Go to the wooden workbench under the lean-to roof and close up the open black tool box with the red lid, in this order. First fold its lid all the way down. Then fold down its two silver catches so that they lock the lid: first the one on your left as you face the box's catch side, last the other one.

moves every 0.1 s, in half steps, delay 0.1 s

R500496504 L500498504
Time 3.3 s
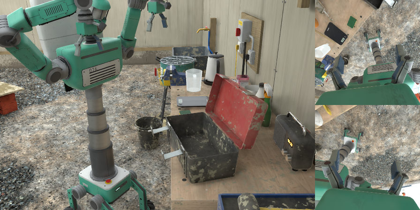C523 R425569562500600500440500420116e345540550 L499555619500600500440500420116e471522697

B501498500
B504493501
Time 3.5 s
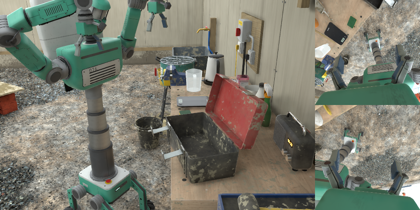C523 R425568562500600500440500420116e345540550 L499555619500600500440500420116e471522697

R499498502 B508486502
B512478503
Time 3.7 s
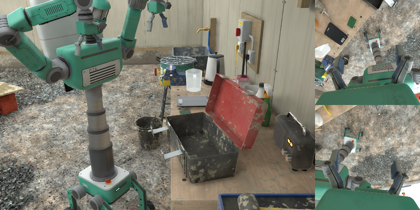C523 R425568560500600500440500420116e345540546 L499555618500600500440500420116e470522694

B516471503
B519464504
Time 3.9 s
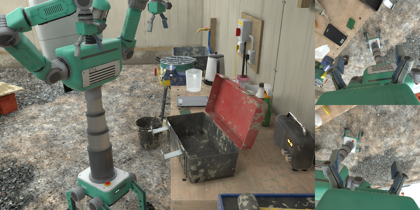C523 R425568551500600500440500420116e344540539 L499555609500600500440500420116e469522687

B523458505
B526454506
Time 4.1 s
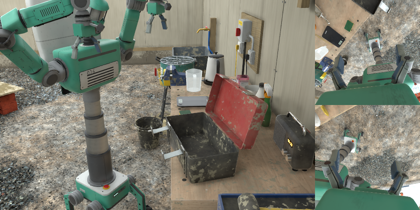C523 R424568543500600500441500419116e343541528 L497555601500600500441500419116e467523677

B528450506
B530447506
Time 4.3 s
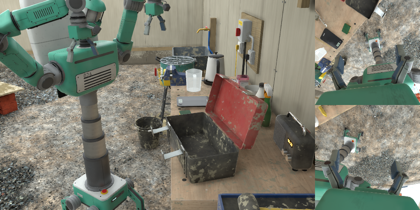C523 R423569527500600500442500419116e343541516 L495555586500600500442500419116e465523665

B532443507
B534441508
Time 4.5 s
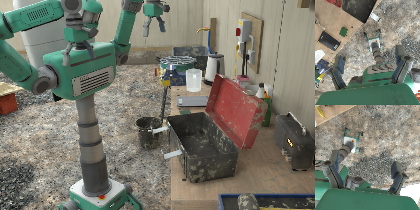C523 R423568513500600500443500418116e343540501 L495555573500600500443500418116e464522653

B534439508
B534438507
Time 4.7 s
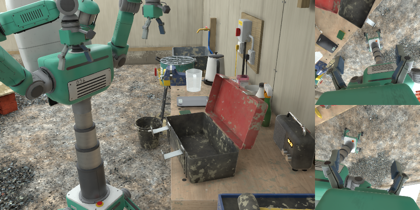C523 R423569498500600500444500417116e343540486 L494555559500600500444500417116e462522639

B534438507
B534440507
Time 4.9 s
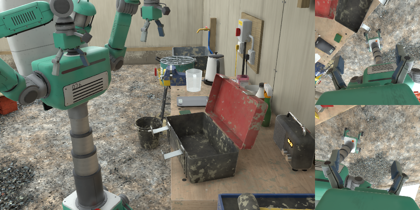C523 R422569483500600500445500417116e343540470 L493555544500600500445500417116e460522624

B533442507
B531444507
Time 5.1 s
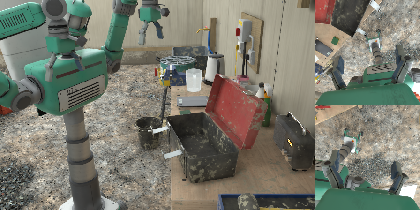C523 R422569468500600501446501416116e343540455 L492555530500600500445500416116e459522610

B529448507
B527453506
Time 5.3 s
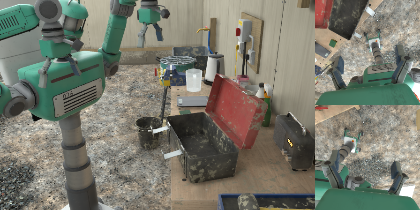C523 R422569458500600501446501416116e344540441 L492555522500600500446500416116e458522598

B524458505
B521463504
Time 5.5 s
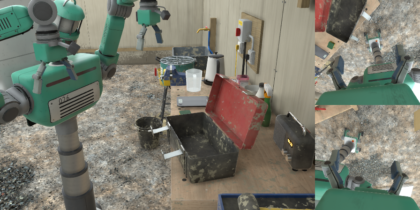C523 R423569448500600501447501415116e345540430 L491555512500600500447500415116e457522588

B517469504
B513475503
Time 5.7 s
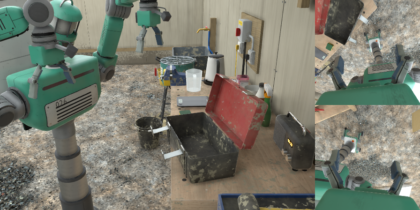C523 R423569440500600501447501415116e345539422 L492555504500600500447500415116e457522581

B509482502
B506490501
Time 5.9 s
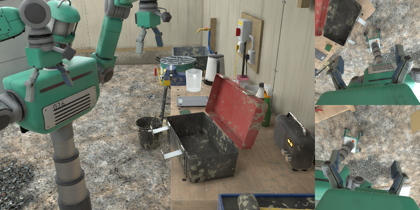C523 R423569436500600501448501415116e345539418 L491555500500600501448500415116e456522577

hold
hold
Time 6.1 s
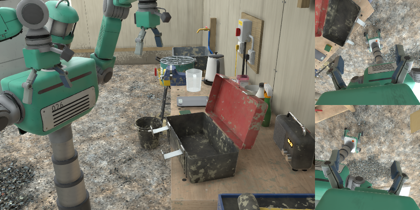C523 R423569435500600501448501415116e346539416 L491555499500600500448500415116e456522576

hold
hold
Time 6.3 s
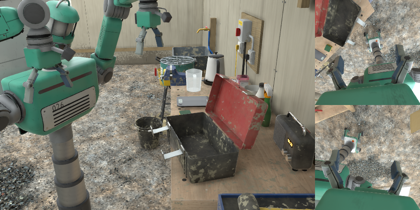C523 R424568437500600500448500415116e346539417 L492555501500600500448500415116e456522576

hold
hold
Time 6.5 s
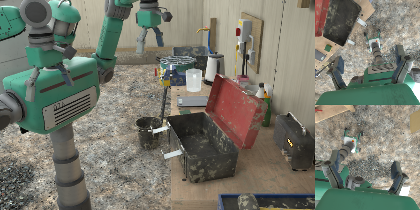C523 R424568436500600500448500415116e345540416 L492555501500600500448500415116e456522575

hold
hold
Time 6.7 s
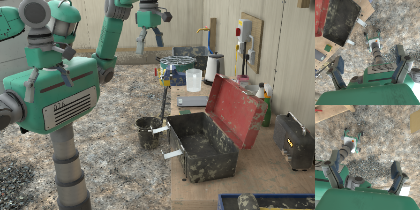C523 R423569435500600501448501415116e345540416 L491555499500600500448500415116e456522574

hold
hold
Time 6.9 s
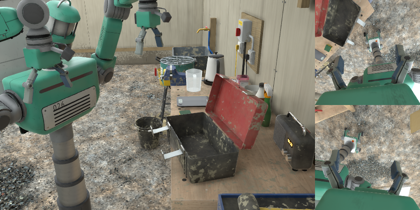C523 R423569435500600501448501415116e345540416 L491555499500600500448500415116e456522574

R515510513499494495494 L521508516502506497500
R533528523500488488484 L541518528504512493493
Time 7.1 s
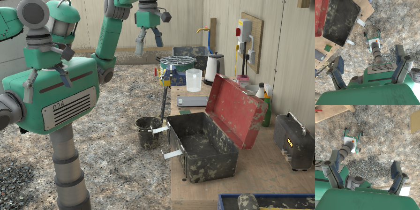C523 R424570436502600500449501414116e345540416 L493556500501600501446501416116e456522575

R551544532498484483500 L565530540506516490500
R564554537499480478476 L581538547508520486460
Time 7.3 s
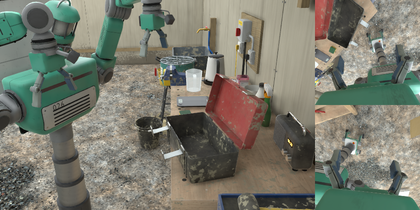C523 R431576440510600500456504410096e347541415 L502560505506600504440507420103e459522577

R570560543499478474500 L587542550511524485463
R571564545499476474488 L588542551511524485500
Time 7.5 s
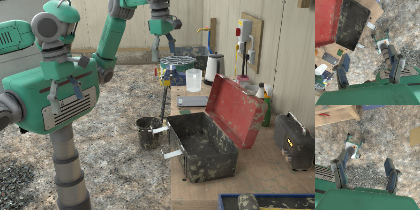C523 R437582443516599501462507408089e350543414 L509564509510599506435512425073e462523580

R569564544499476474500 L587540550509524484500
R570562543500476472489 L586540552509524484500
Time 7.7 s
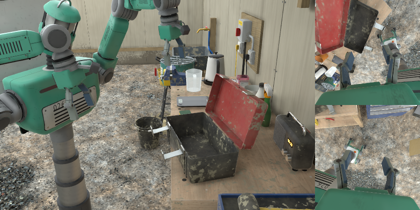C523 R445589448525597502472509405077e354544412 L519569514516598509429518432073e465524582

R570562543500476472500 L584542551511524485500e538514522
R570562543500476472488 L587542550511524485500e541518521
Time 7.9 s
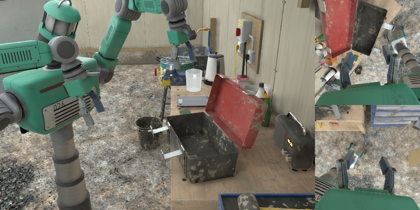C523 R452596452534594505481512402067e359546411 L528574520522597511424524439073e469525585

R572562544499476474500 L588540548509526484500e536518521
R570564543499476474488 L587542550510524483500e535518520
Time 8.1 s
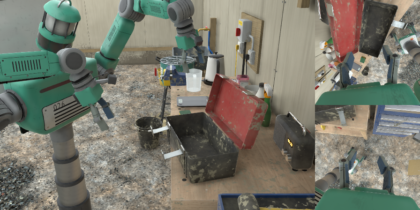C523 R460603456542590508491513401056e364548410 L538578525528595512420530448073e473527588

R569564544500476472500 L587540550510524483500
R569562544500476472489 L587540550509524484500
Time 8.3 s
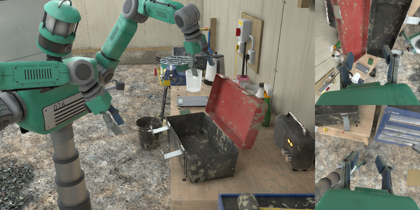C523 R468610461550586512501513401044e370551410 L547583530535593513418537456073e476528591

R570562543497476473500 L587542550509524484500
R570562543497476473488 L585540549509524484500
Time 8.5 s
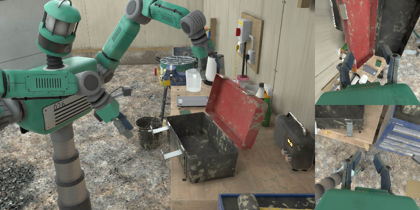C523 R476617466556581516511512401034e377554410 L557588535541590513417543466073e480530594

R570564543500476472500 L578536545508522486500
R570562543500476472488 L568530539507520488500
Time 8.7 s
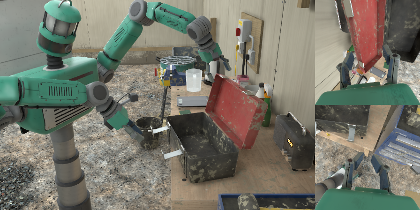C523 R483625470562575521521510403022e384558411 L566593540546588512416548474073e483533596

R568562542499476474500 L548520528506514490500
R567562541499476474495 L525512517504508493500
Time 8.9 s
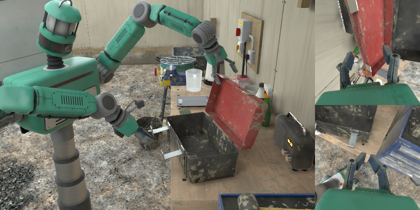C523 R493633476568568528533506406007e392563412 L573596544551585511417552481073e485534597

R561556535499478474500 L508502507e512512503
R550548529500482477495 L499496502
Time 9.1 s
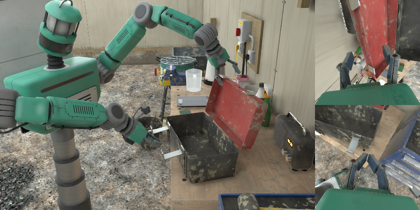C523 R498638479570563533540503408003e398572412 L574597544551585511417553482073e486535598

R535534520500488484500
R521518512499494490500
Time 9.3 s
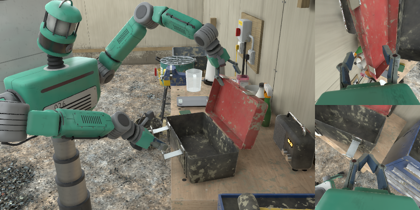C523 R502643482572559536544501410000e402579412 L574596545551585511417553482073e486535598

R507506504
R500500500501498498500
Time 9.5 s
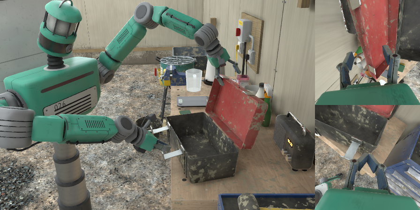C523 R504644483573558537545500411000e403581412 L574596545552585511417553482073e486535598

hold
hold
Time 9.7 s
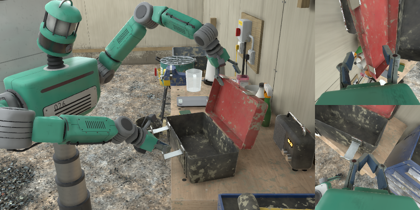C523 R504644483572558538546500411000e403581412 L574596545552585511417553482073e486535598

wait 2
R496496500 L496496500
R494494499 L494494499
hold
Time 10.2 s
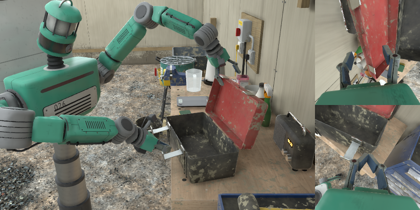C523 R504643482573558538546500411000e403580412 L574596544551585511417553482073e486535598

L494494499
hold
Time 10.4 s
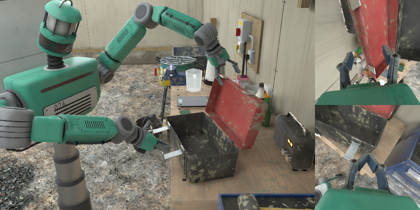C523 R503643482573558538546500411000e403580412 L573596544552585511417553482073e486535598

hold
L512512503
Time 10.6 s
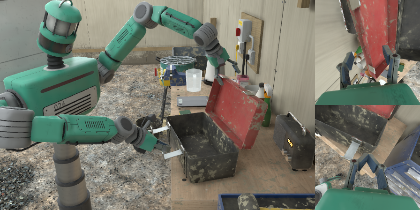C523 R503643482573558538546500411000e403580412 L573596544551585511417553482073e486535598

L530532508
L542550511
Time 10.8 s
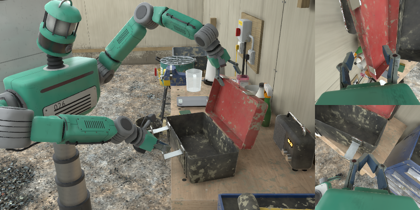C523 R503643482573558538546500411000e403580412 L576599545551585511417553482073e488537597

L549558512499502497500
L544564512
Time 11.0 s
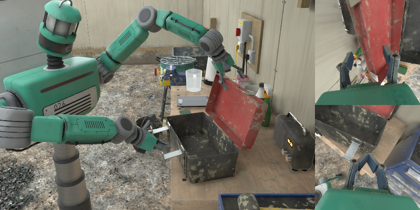C523 R504643482573558538546500411000e403580412 L582606546552585511417553482073e492541596

L536562509
L525552505
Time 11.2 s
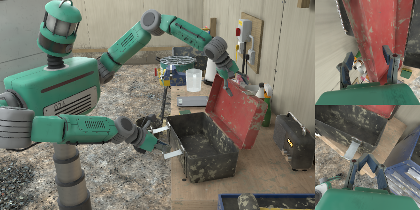C523 R504643482572558538546500411000e403580412 L587613547552585511417553483073e495545595

L514536504
L487512499e508510498
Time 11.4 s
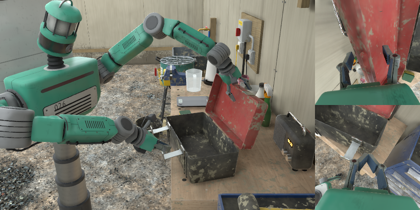C523 R504643482572558538546500411000e403580412 L589618548552585511417553483073e497547594

L458492492
L440476488
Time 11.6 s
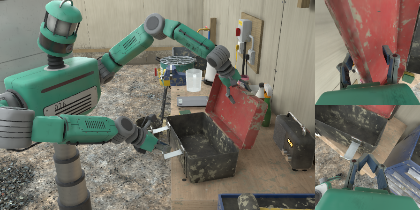C523 R504643482572558538546500411000e403580412 L586618547552585511417553483074e495545595

L430466485
L419468484
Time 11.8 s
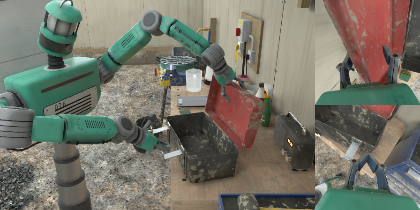C523 R504643482572558538546500411000e403580412 L577614545553584511418554482074e491541596

L413472482501500498500
L412480481501498494500e455460490
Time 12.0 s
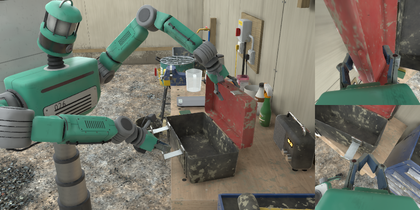C523 R504643482572558538546500411000e403580412 L570612544553584511418554483073e486535596

L410488480502500489500e450460483
L410498480504500486500e440460468
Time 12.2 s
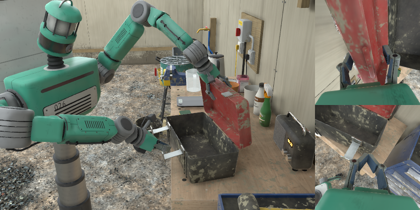C523 R504643482572558538546500411000e403580412 L560611541557582511420558483073e479530595

L411506483505500480500e432464449
L413518482505500475500e425472429
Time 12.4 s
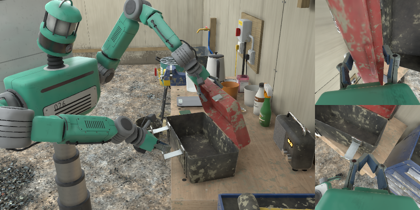C523 R503643482572558538546500411000e403580412 L548613539565575513427566484073e471525590

L418530483506500473500e420484410
L426542485506498473500e431502400
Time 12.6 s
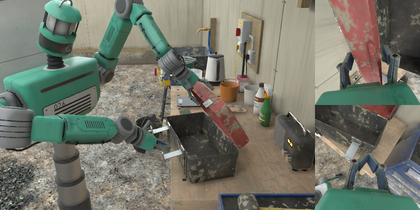C523 R503643482572558538546500411000e403580412 L540617537572568515434574486073e462523580

L432554486504498477500e448516405
L438560487504500481500e487526430
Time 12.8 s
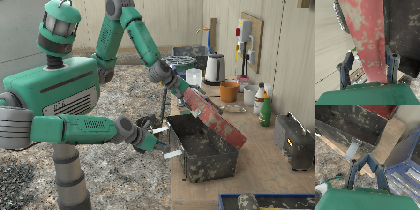C523 R503643482573558538546500411000e403580412 L533624535578561516440579487073e455524570

L443562490503500483500e529534457
L453562494502498485500e551542465
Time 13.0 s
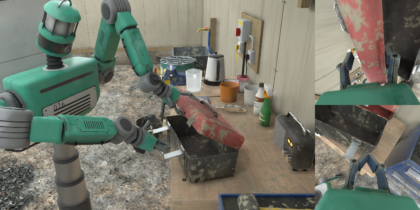C523 R503643482573558538546500411000e403580412 L528629534581557517444582488073e457527565

L461562496501498487500e558550464
L467556497502500489500e550550466
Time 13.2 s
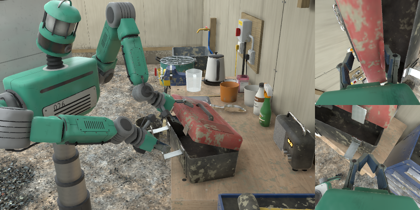C523 R503643482573558538546500411000e403580412 L524636533583552518449585489073e463532561

L471548497501500494500e533544466
L476536498e529536478
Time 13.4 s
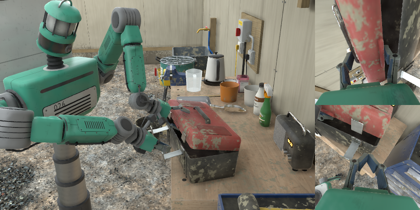C523 R503643482573558538546500411000e403580412 L521642533585550518451587489074e466537557

L478524499e535528492
L479518500e526522494
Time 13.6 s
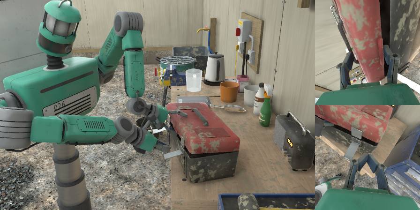C523 R503643482573558538546500411000e403580412 L519645532585550518452587489074e469540556

L479514500500500500500e509516489
L470508496e496512484
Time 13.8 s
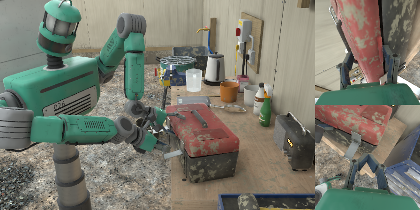C523 R504643482573558538546500411000e403580412 L516647532585549518452587489073e470541555

L460498493497500501511
L470466496490494506500
